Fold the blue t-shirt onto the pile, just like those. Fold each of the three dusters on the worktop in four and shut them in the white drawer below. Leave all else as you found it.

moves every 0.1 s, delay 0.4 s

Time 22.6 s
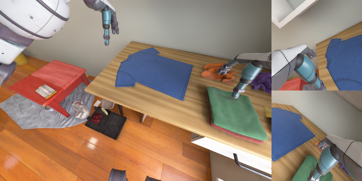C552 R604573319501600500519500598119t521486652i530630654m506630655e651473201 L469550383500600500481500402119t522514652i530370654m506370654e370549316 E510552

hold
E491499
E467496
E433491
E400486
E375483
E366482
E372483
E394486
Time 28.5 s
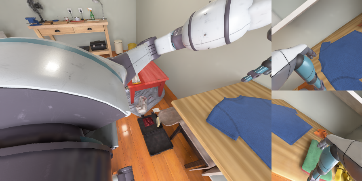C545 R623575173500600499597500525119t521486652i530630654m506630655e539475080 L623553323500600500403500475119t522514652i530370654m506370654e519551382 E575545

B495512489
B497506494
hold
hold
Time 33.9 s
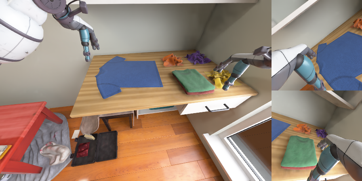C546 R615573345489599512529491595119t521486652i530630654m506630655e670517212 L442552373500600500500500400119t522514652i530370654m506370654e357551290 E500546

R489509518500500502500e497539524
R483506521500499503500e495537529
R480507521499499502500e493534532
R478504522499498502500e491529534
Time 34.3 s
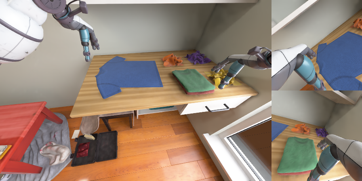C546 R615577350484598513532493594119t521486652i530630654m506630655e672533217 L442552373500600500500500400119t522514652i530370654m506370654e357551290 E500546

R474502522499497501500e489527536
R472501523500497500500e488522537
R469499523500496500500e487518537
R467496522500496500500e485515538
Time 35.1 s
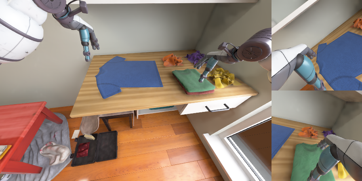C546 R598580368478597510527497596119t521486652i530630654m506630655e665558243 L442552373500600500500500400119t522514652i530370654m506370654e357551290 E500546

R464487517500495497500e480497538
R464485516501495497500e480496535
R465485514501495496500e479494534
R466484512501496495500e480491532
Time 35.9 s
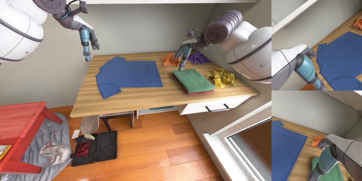C546 R569572383484599506513496599119t521486652i530630654m506630655e650560276 L442552373500600500500500400119t522514652i530370654m506370654e357551290 E500546

R476486506501497496500e484488520
R479487504501497496500e486488517
R481488504501497496500e487489515
R483489503501498497500e488491513
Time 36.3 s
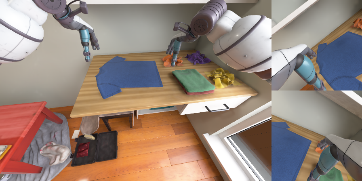C546 R557566388491599506507494600119t521486652i530630654m506630655e642555288 L442552373500600500500500400119t522514652i530370654m506370654e357551290 E500546

R487491502501499497500e491492510
R489494501501499498500e492494508
R492494502501499498500e494495506
R495496501e496495504
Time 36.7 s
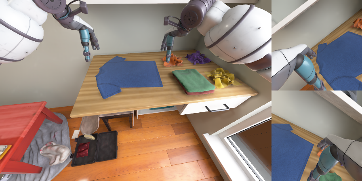C546 R548560390496600507503493600119t521486652i530630654m506630655e635550295 L442552373500600500500500400119t522514652i530370654m506370654e357551290 E500546

R497498500
hold
hold
hold
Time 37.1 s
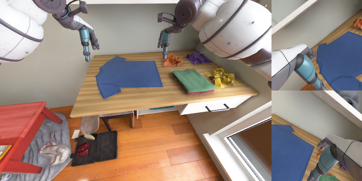C546 R543557391500600508501492600119t521486652i530630654m506630655e632548299 L442552373500600500500500400119t522514652i530370654m506370654e357551290 E500546

R500504504t500502501i500498501m500498500 L501506506t500498501i500502501m500502500
R500507508t500505501i500494501m500494500 L502512512501500500500t500495501i500506501m500506500
R500510511t500508501i500492501m500491500 L503516516502500500500t500492501i500508501m500509500
R500510512t500510501i500491500m500490500 L503517518t500490501i500509500m500510500
R500511512t500510500i500491500m500490500 L503518519502500500500t500490500i500509500m500510500
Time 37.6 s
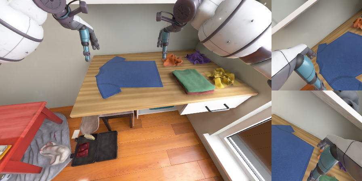C546 R542556391500600509501491600119t521486652i530630654m506630655e631547299 L442552373500600500500500400119t522514652i530370654m506370654e357551290 E500546

R500511513500500500500t500511500i500490500m500489500 L503519521503500500500t499489500i500510500m500511500
R499512514t500510500i500490500m500489500 L504519522503500500500t499490500i500510500m500511500
R499513515499500500500t500511500i500490500m500489500 L504520524503500500500t500489500i500510500m500511500
R499514516t500511500i500490500m500490500 L504521525503500500500t500489500i500510500m500510500
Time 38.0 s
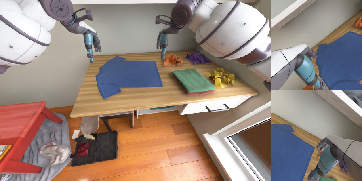C546 R542560394500600508501492600105t522495653i530620655m506621654e630548300 L443558379500600502499502400105t522505653i530380655m506379654e359554291 E500546

R499514517t500510500i500489500m500490500 L505521527503500500500t500490500i500511500m500511500e508508506
R499514517t500509500i500489500m500489500 L505520528504500500500t500491500i500511500m500511500e509507507
R499515517t500509500i500489500m500489500 L504519529504500500500t500491500i500511500m500511500
R500515518500500500500t500509500i500495500m500495500e493503505 L505519529504500500500t500491500i500505500m500505500
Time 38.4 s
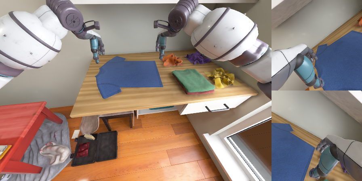C546 R542565400500600507501493600078t522509653i530607655m506607654e627551302 L444566389500600505499505400078t521491653i530393655m506393654e362558294 E500546

R499515518t500502500i500496500m500495500e493502505 L505519530t500502500m500501500
R499515518t500503500 L505518532503500500500t501495499i500506499m500503499
R499515518500500500500i500497500m500499500 L505516532503500500500t500499500i500503500m500502500
R500515519t500511498i500492498m500497499 L505515533t500496500i500501500m500502500
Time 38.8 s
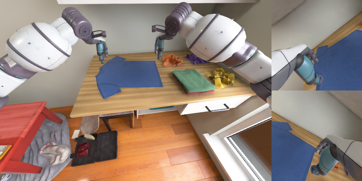C546 R542570407500600507501493600051t522521653i530593655m506593655e624553304 L446574400500600509499509400052t521479653i530407655m506407655e366561297 E500546

R499515519500500500500t500502500i500499500m500499500 L505514534499500500500t500491499i500505499m500503500e521500516
R498515519499499500500i500502500m500500501 L505514535498500500500t500499500i500499500m500501500e524498518
R499514519m500501501 L505512535498499500500t500501500e525498518
R499514518500500500500 L505513534498500500500e526499518
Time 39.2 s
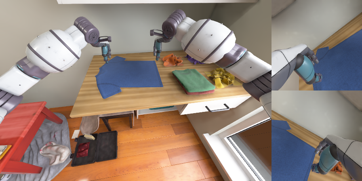C546 R542576415500600506501494600042t522526653i530588655m506589655e621554307 L449581413500599512499512401042t522474653i530413654m506411654e372565301 E500546

R499514518500501500500 L505512534498500500500m500499500e527497518
R499513518499500500500 L505510533499500500500
R498512518499500500500 L505509532499500500500
R499512517 L504509532499500500500
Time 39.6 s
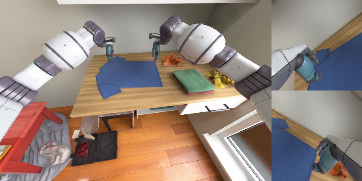C546 R541583423500600504500496600039t521529653i530588654m506588655e615556310 L451587428500600509500509400038t521471653i530413654m506413654e382565309 E500546

R499512516500500500500 L505508532499500500500
R500512515 L505507530499500500500
R499510515499500500500 L505506528498500500500
R498509514 L504505527
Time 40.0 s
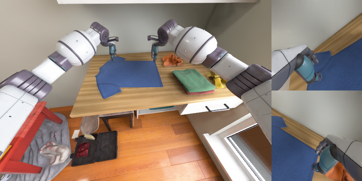C546 R541588430500600502500498600040t521528653i530588654m506588655e610557313 L453592441500600505499505400041t521472653i530412655m506412654e395563316 E500546

R498508513 L503504525499500501500
R499508511500500500500e491498504 L503504523
R500507510 L503502520500499500500
R500504506 L503501512
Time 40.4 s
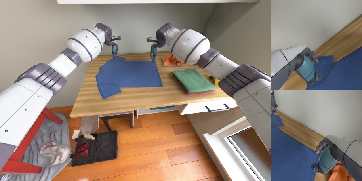C546 R541593437500600501500499600040t521528653i530588654m506588655e604559316 L454595454500600502499502400041t521473653i530412655m506412654e409560323 E500546

hold
hold
hold
hold
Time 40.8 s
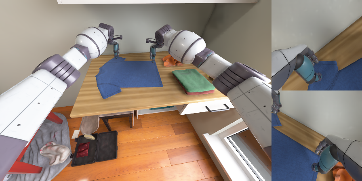C546 R540596442500600500500500600040t521528653i530588654m506588655e599558318 L455597463500600500499500400041t521473653i530412655m506412654e425554328 E500546

R500504499501500500500 L500504499
R500507498502500500500 L499507499502501500500
R500509497502500500500 L498509499
R500509498502501500500 L499508499502500500500
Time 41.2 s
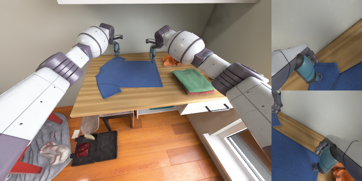C546 R540597442500600500500500600040t521528653i530588654m506588655e599558318 L456597465500600500500500400041t521473653i530412655m506412654e427553328 E500546

R500507498 L500506499502500500500
R501505499 L500505499
R500504500 L500504500
L500504500
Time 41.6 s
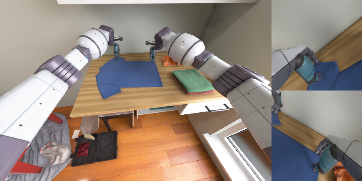C546 R540599442500600502500498600040t521528653i530588654m506588655e601560317 L455599464500600502499502400041t521473653i530412655m506412654e424555327 E500546

hold
Rt500498500 L500505501
hold
hold
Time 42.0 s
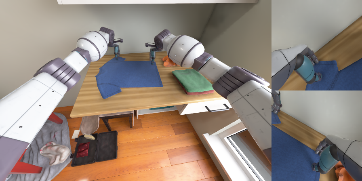C546 R540601442500600504501496600039t522529653i530588654m506588655e601562317 L455601464500600504499504400040t521472653i530412655m506412654e422558327 E500546

hold
Rm500498499 Li500501500
Rt500503500i500497500m500495499 Lt500497500i500504500m500504500
R500504501t500504500i500496500m500494499 Lt500496500i500505500
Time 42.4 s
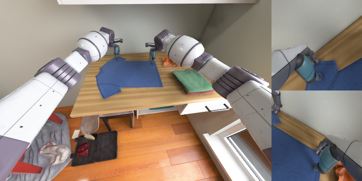C546 R540601442500600503501497600039t521529653i530588654m506588655e601562317 L456601464500600504499504400040t521472653i530412655m506412654e423558327 E500546

Ri500496500m500495500 Li500505500m500504500
Rt500504500i500496500m500496500 Lt501496500i500505500m500504500
Rt500504500i500496500m500496500 Li500505500m500504500
R501505501t500504500i500496500m500496500 L499505501t501496500i500505500m500504500
Rt500504500i500496500m500496500 Lt501496500i500505500m500505500
Rt500505500i500496500m500496500 Lt501496500i500506500
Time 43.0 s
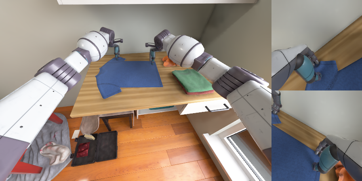C546 R540601442500600503501497600032t521531653i530584654m506582654e601562317 L456601464500600503499503400034t521470653i530416655m506416654e423558327 E500546

R500505502t500505500i500495500m500496500 Lt500495500i500506500m500505500
Rt500505500i500495500m500496500 Lt500495500i500506500m500505500
Rt500505500i500495500m500496500 Lt500495500i500506500m500505500
Rt500506500i500495500m500496500 L499506502t500495500i500506500m500505500
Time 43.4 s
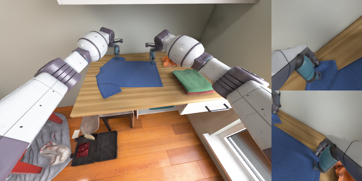C546 R540601442500600503501497600024t521534653i530579654m506577654e601562317 L456601464500600504499504400026t521467653i530422655m506421654e423558327 E500546

Rt500506500i500495500m500496500 Lt500495500i500507500m500505500
Rt500506500i500495500m500496500 Lt500494500i500507499m500505500
Rt500506500i500494500m500496501 Lt500494500i500507499m500505500
Rt500507500i500494500m500496501 Lt500493500m500505500
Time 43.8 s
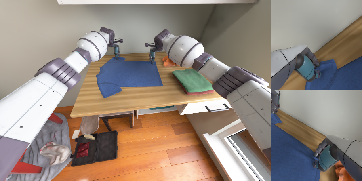C546 R540601442500600503501497600015t521538653i530574655m506572654e601562317 L456601464500600504499504400015t521463653i529430655m506427654e423558327 E500546

Rt500507499i500493499m500495500 L499505501t500498500m500505500
Rt500508499i500494499m500494499 Lt501495499m500503500
Rt501511496i500492497m500497498 L499506501t502484495i500509497m500504498
Rt502523492i499485494m500493496 Lt503473491i499516493m500506496
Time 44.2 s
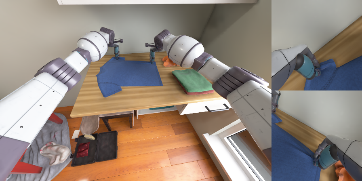C546 R540601442500600503501497600003t521544654i530568655m506567655e601562317 L456601464500600504499504400003t521459654i530438655m506433655e423558327 E500546

Rt504533487i499478491m501490495 Lt504467487i498521490m500508495
Rt504534486i498477490m501490495
Ri500477490
hold
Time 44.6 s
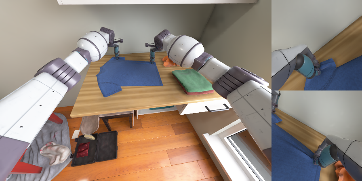C546 R540601442500600504501496600000t521546654i530564655m506563655e601562317 L456601464500600504499504400000t521457654i530438655m506438654e423558327 E500546

hold
hold
hold
hold
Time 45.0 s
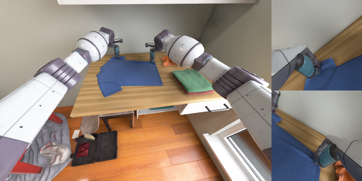C546 R540601442500600504501496600000t520548654i530562655m506561654e601562317 L456601464500600504499504400000t521454653i532438655m505439653e422558327 E500546

L500506502
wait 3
R501502501501500500500 L499500500502500500500
R501500500503500500500 L499494498504499500500
R501497498505500500500 L499487495505499500500
R501494496505499500500 L500482493506500500500
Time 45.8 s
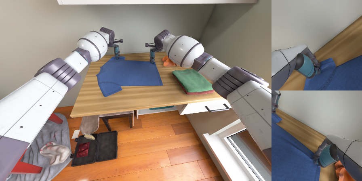C546 R540601442500600504501496600000t520548654i530562655m506561654e601562317 L456601464500600504499504400000t521454653i532438655m505439653e423558327 E500546

R501492496505499500500 L500480490507500500500
R501492496506500500500 L499480489507500500500
R500493495507500500500 L499479487508500500500
R501493494507500500500 L500478484508500500500
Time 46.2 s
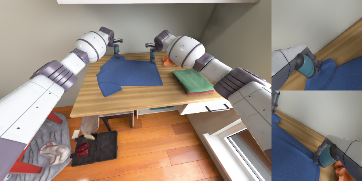C546 R540600441500600507501493600000t520548654i530562655m506561654e603562315 L455599463500600508500508400000t521454653i532438655m505439653e417560325 E500546

R500492492507500500500 L500478480508500500500e470504487
R500491491508500500500t505527488i499481491 L499476477508500500500
R500492490508500500500 L499477474508500500500
R501494490508500500500 L500479472507500500500
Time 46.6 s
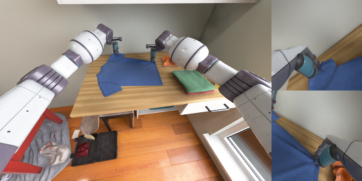C546 R540597440500599516500484599000t520552653i529560654m506560653e608564312 L455590459500598519500519402000t521454653i532438655m505439653e406563321 E500546

R500497490508500500500t502504499i500499499m500503501e513504490 L500486472507500500500
R500498491507500500500 L500491473506500500500
R500499491506500500500t503508498i499495498m500501500 L499495474505500500500
R500500491505500500500t503514495i499490495m500498498 L500496475504500500500
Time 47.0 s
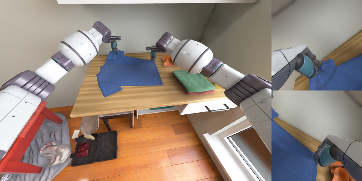C546 R540593437500596527500473596000t519553652i530562655m506559653e614566309 L455580450499595531500531405000t521454653i532438655m505439653e394565315 E500546

R500500491504500500500t502508497i499494497m500499499 L500498476504500500500e482506486
R500500492504500500500t502504498i500497498m500501500 L500499477504500500500e484504487
R500501493503500500500t501500499i500498499m500501501 L499500480503500500500
R500500494503500500500t501499500i500499500m500502501 L500500483502500499500
